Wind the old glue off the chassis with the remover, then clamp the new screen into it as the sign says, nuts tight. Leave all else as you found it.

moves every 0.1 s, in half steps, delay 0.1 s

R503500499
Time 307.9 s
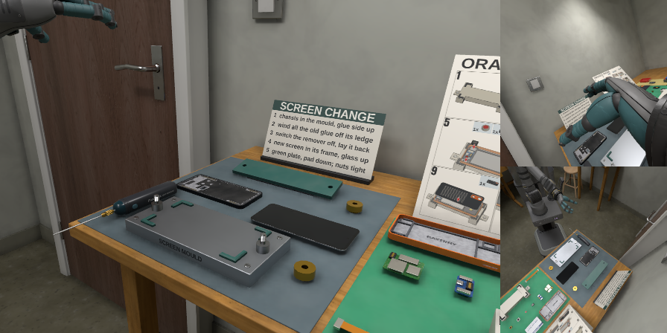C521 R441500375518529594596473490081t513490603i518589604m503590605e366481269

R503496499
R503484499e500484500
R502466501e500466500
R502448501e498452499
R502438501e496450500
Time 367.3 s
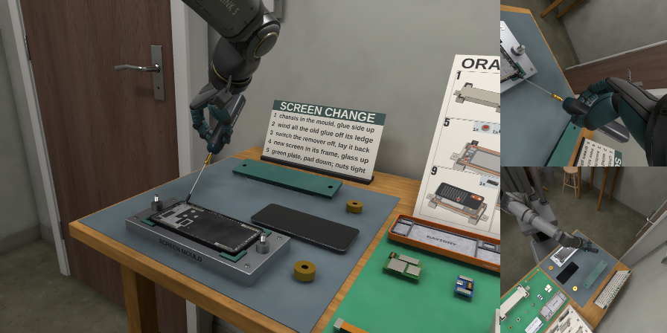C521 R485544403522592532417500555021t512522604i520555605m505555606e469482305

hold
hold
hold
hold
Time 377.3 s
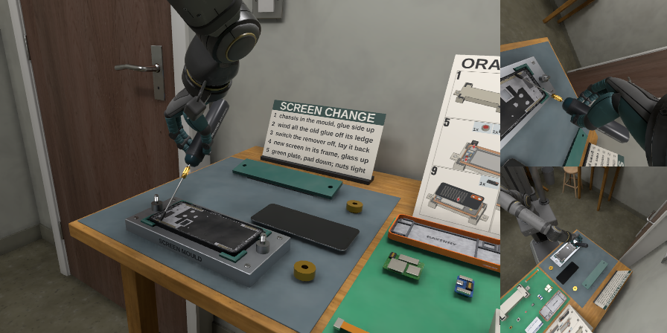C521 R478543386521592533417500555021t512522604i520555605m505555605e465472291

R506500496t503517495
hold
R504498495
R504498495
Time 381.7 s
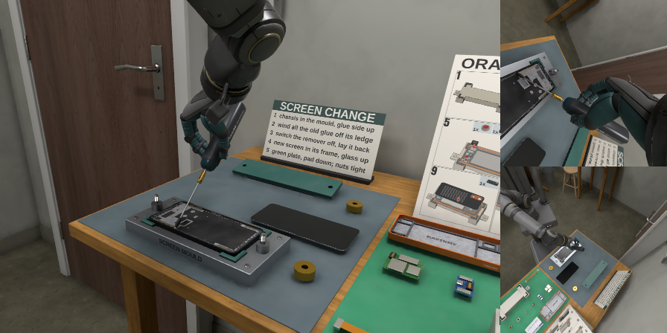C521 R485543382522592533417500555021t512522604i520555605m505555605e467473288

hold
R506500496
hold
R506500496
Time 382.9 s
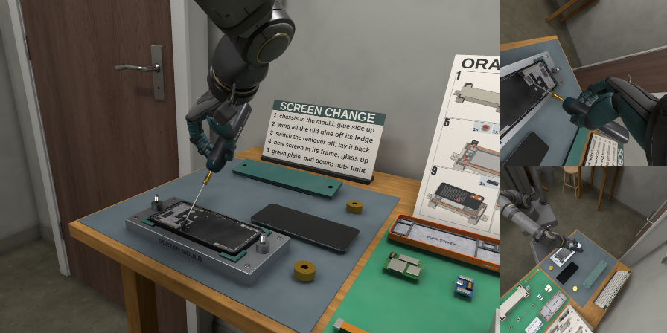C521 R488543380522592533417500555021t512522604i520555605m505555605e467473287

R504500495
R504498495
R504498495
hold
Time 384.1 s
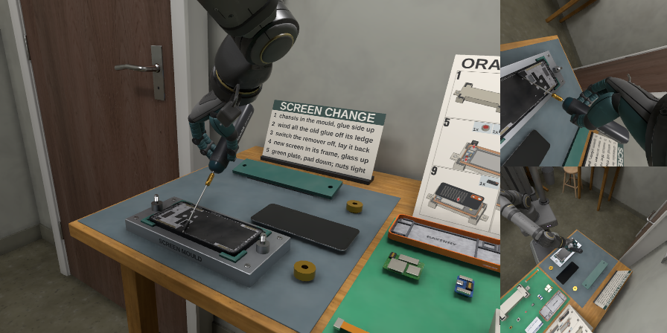C521 R489543380522592533417500555021t512522604i520555605m505555605e468473287

hold
R504498495
R504498495
R506498496
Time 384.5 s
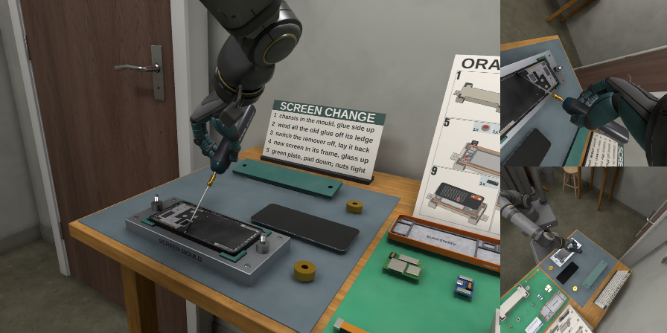C521 R489543379522592533417500555021t512522604i520555605m505555605e468473286

R506500496
R506500496
hold
R504498495
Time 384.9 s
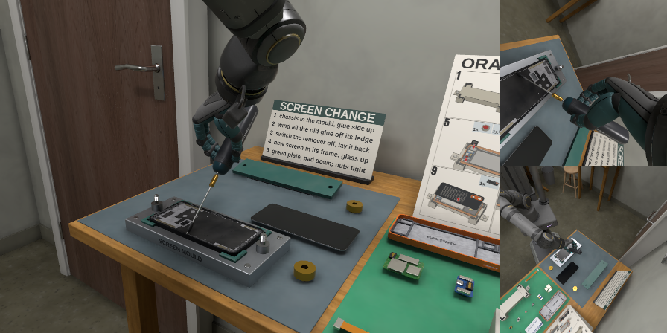C521 R490544379522592533417500555021t512522604i520555605m505555605e468473286

R504498495
R506500496
R506500496
hold
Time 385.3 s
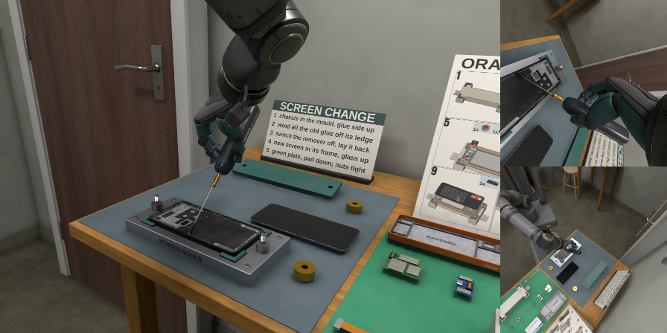C521 R491544378522592533417500555021t512522604i520555605m505555605e468474286

R504498495
hold
R504498495
R503500497
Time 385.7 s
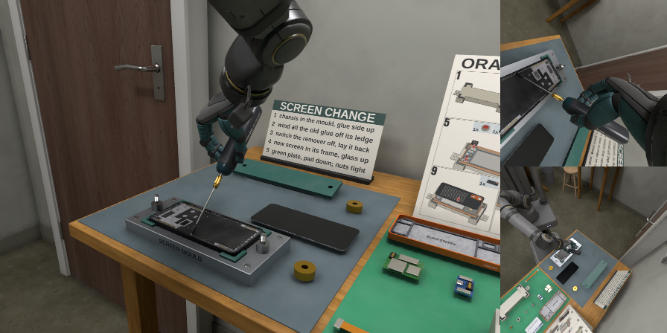C521 R492543378522592533417500555021t512522604i520555605m505555605e468474286

R506500496
R506500496
hold
R504498495
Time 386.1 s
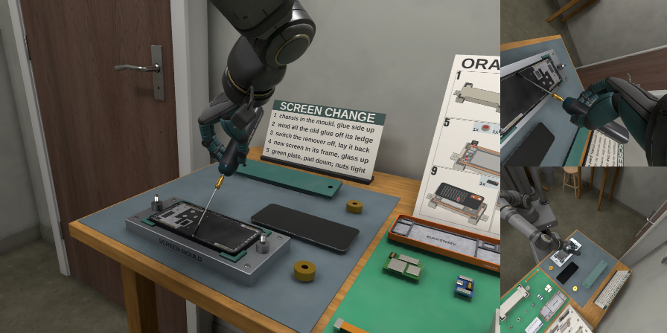C521 R493544377522592533417500555021t512522604i520555605m505555605e469474285

R504498495
R506498496
R505500498
R505500498
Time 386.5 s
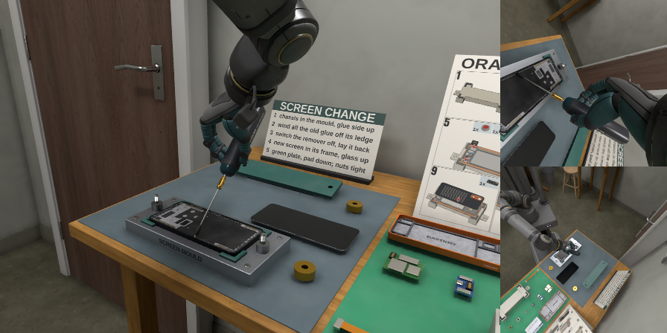C521 R493543376522592533417500555021t512522604i520555605m505555605e469474285

R503500497
R504498495
R504498495
R506498496
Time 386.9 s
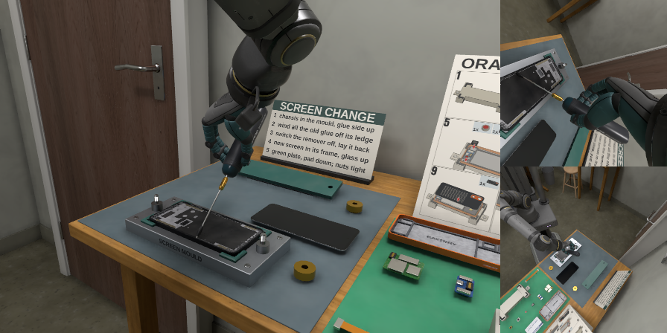C521 R494544376522592533417500555021t512522604i520555605m505555605e469474285

R506500496t502517495i498492498m500492497
hold
R504500495
hold
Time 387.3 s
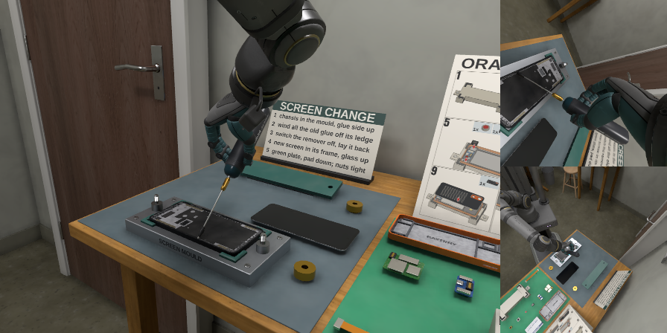C521 R495544376522592533417500555021t512522604i519555605m506555605e469474285

R504498495
R506498496
hold
R506500496503500499500
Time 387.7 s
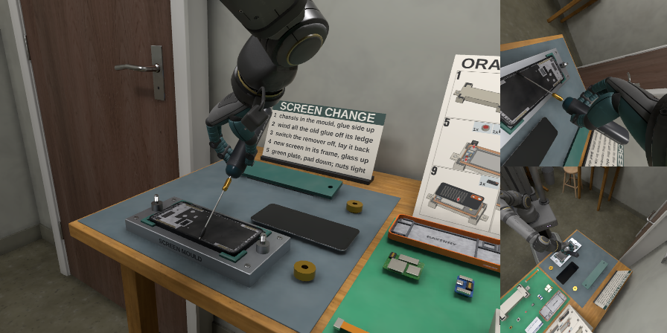C521 R496543375522592533417500555021t512522604i519555605m506555605e469475284

hold
R504500495
R503498497
R506498496
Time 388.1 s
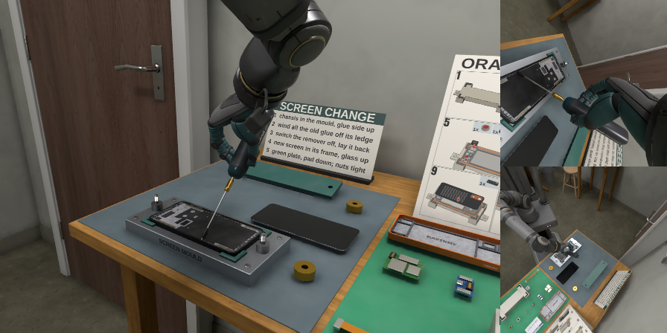C521 R496544375523591534417500555021t512522604i519555605m506555605e470475284

hold
hold
hold
Rt501517495
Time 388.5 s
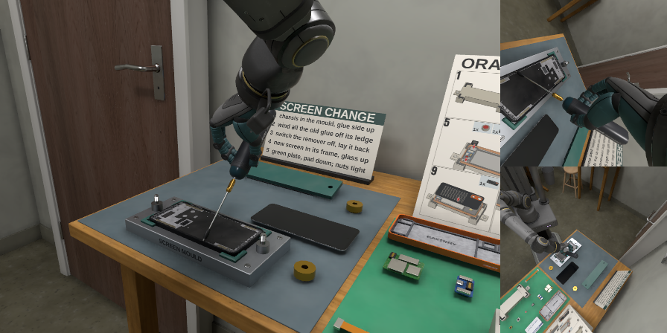C521 R497543374522591534417500555021t512522604i519555605m506555605e470475284

hold
hold
hold
hold
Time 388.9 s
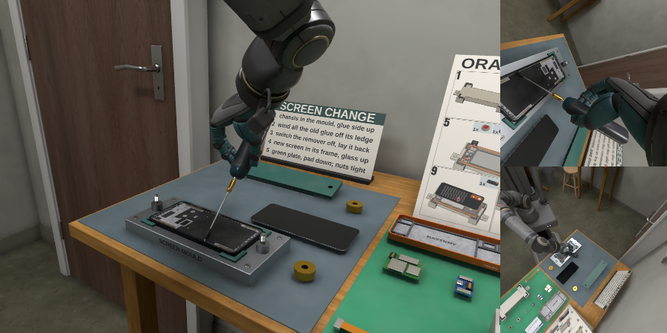C521 R497543374522591534417500555021t512522604i519555605m506555605e470475284

R503500499
R503500497
R504500495
R504498495
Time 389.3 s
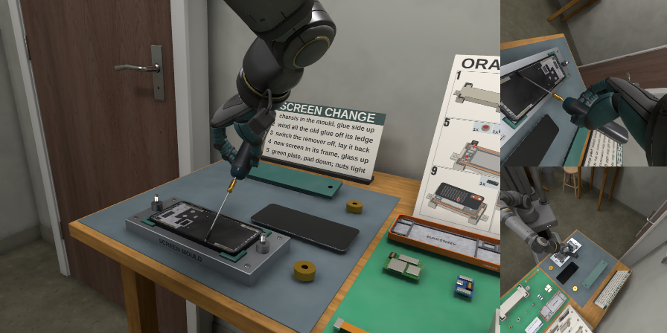C521 R497544374522591534417500555021t512522604i519555605m506555605e470475284

R504498495
R505498498
R506498496
hold
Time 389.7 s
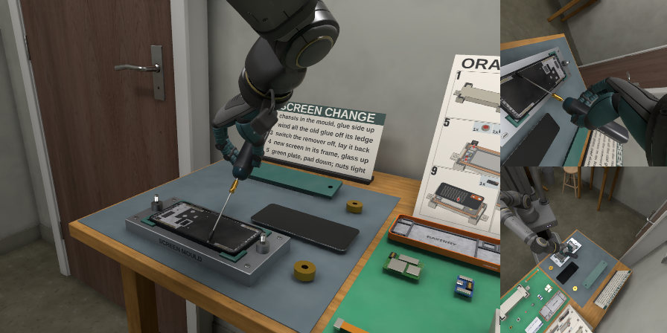C521 R498544373522591534417500555021t512522604i519555605m506555606e470475283

R506498496
hold
R506500496
hold
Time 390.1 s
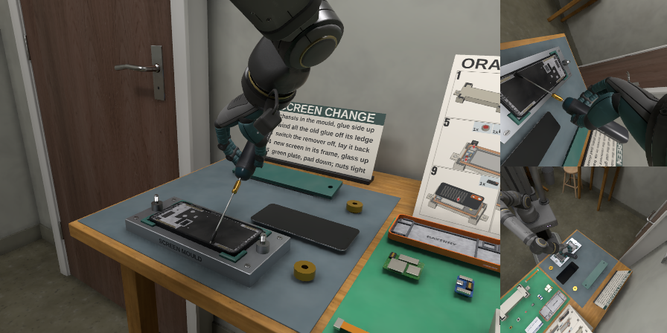C521 R499543373522591534417500555021t512522604i519555605m506555606e470475283

R504500495
R504498495
R506498496
hold
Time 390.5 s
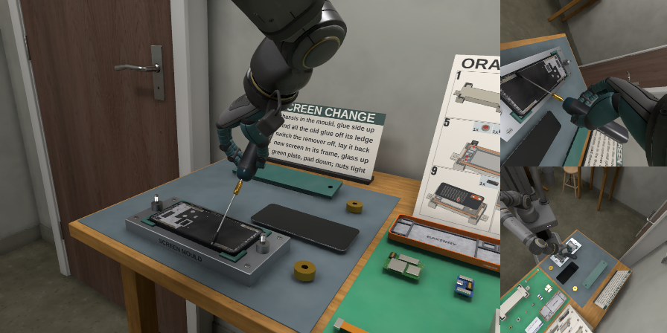C521 R499544372522591534417500555021t512522604i519555605m506555606e470475283

R505500498
R503498497
R506498496
R506498496
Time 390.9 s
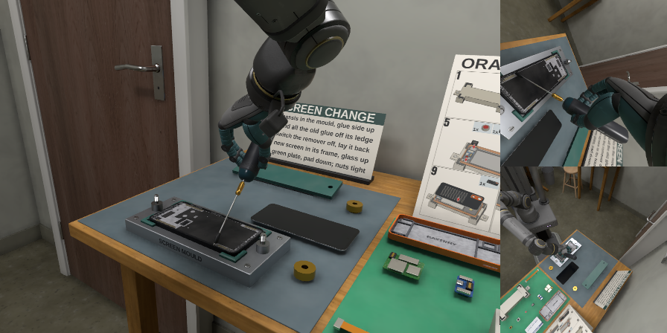C521 R500544372522591534417500555021t512522604i519555605m506555606e471476283

R506500496
hold
R504498495
R506498496
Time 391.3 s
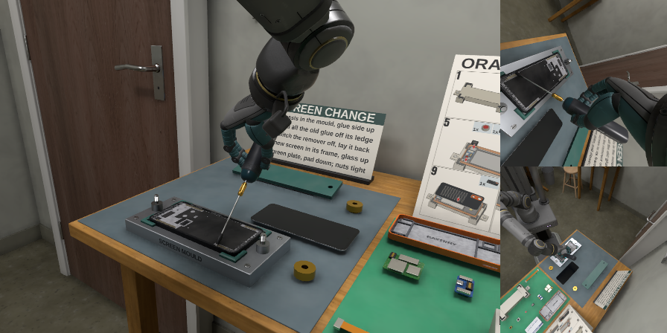C521 R501544372523591534417500555021t512522604i519555605m506555606e471476283

hold
R505500498
R503500497
R504498495
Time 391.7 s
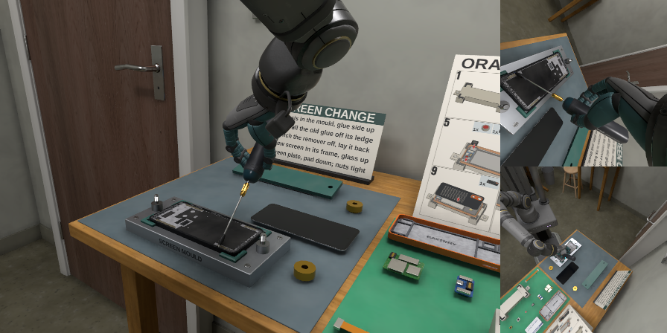C521 R502544371523591534417500555021t512522604i519555605m506555606e471476283

R504498495
R506498496
hold
R505500498
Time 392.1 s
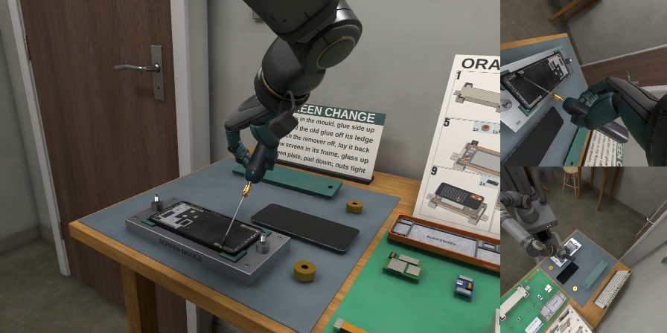C521 R502543370523591534417500555021t512522604i519555605m506555606e471476282

R503500497
R504498495
R504498495
R505498498
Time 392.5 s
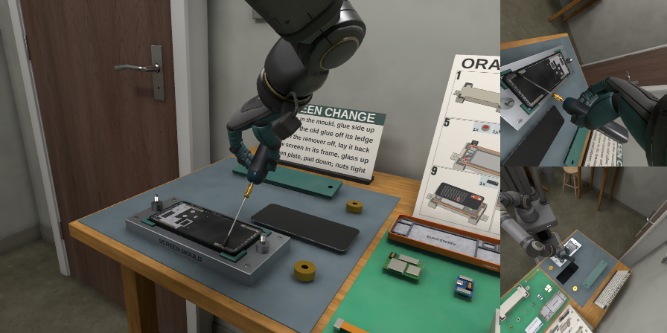C521 R503544370522591534417500555021t512522604i519555605m506555606e471477282

R505500498
R505500498
R504498495
R504498495
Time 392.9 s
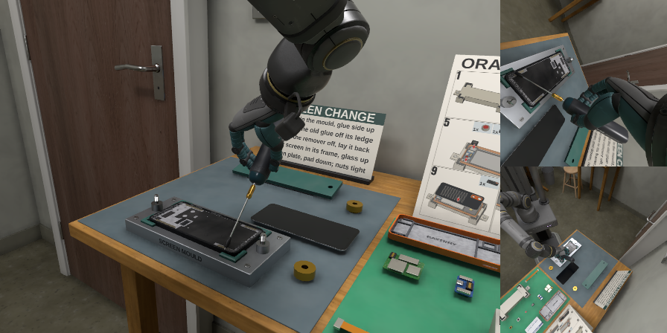C521 R504544370522591534417500555021t512522604i519555605m506555606e472477282

R506498496
hold
R505498498
R503498497i500492498
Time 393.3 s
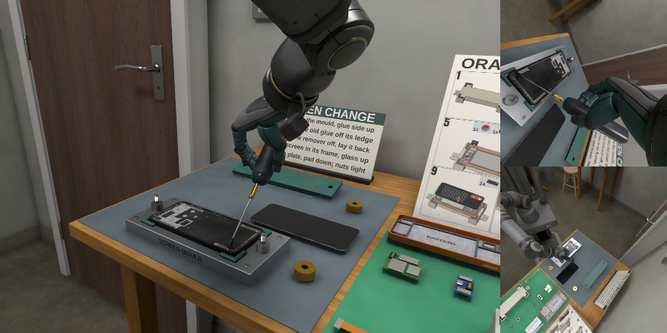C521 R505544369522591534417500555021t512522604i519555605m506555606e472477282

R504498495
R504500495
hold
R503500499
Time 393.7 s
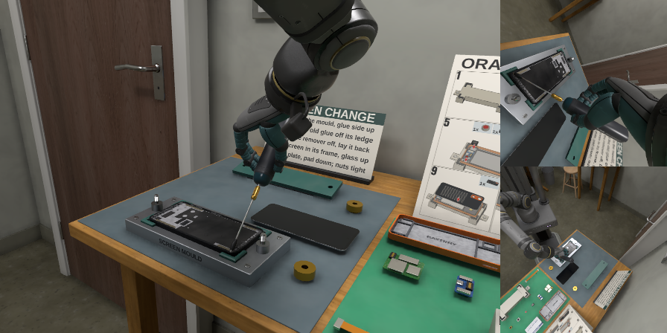C521 R505544368522591534417500555021t512522604i520555605m506556606e472477282

hold
hold
R500498500
hold
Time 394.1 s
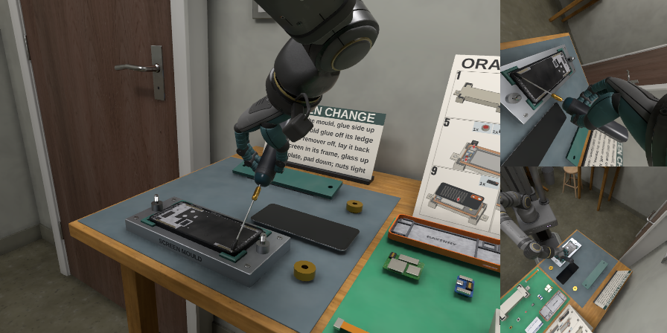C521 R506544368522591534417500555021t512522604i520555605m506556606e472477282

hold
hold
hold
hold
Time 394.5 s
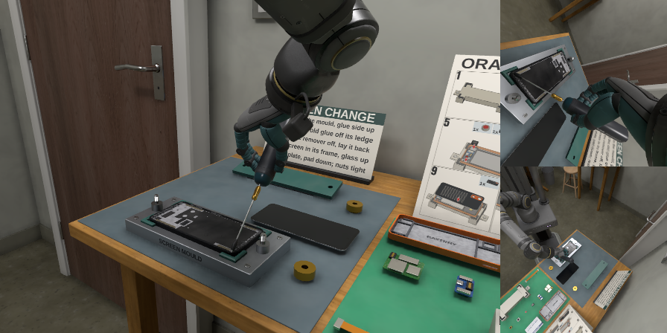C521 R506544369522591534417500555021t512522604i520555605m506556606e472477282

hold
hold
hold
hold
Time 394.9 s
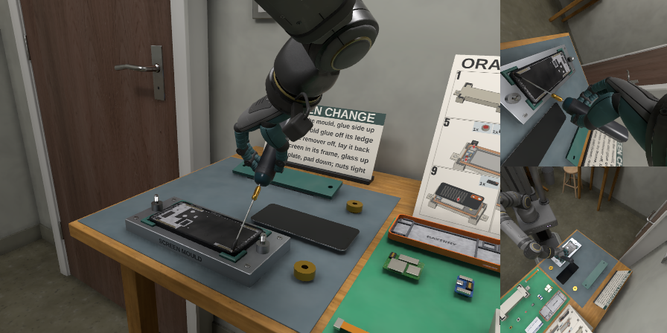C521 R506544369522591534417500555021t512522604i520555605m506556606e472477282

hold
Rt503516495
hold
hold
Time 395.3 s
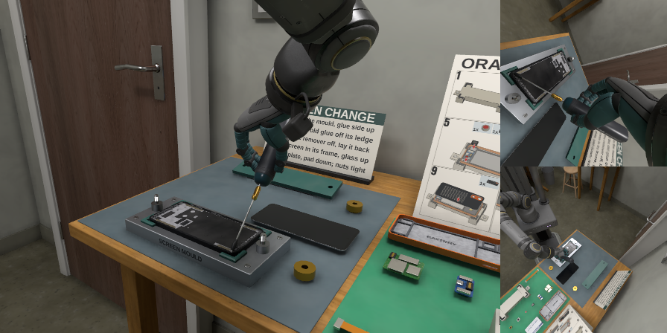C521 R506544369522591534417500555021t512522604i520555605m506556606e472477282

R502500501
R504500500
hold
R504498500
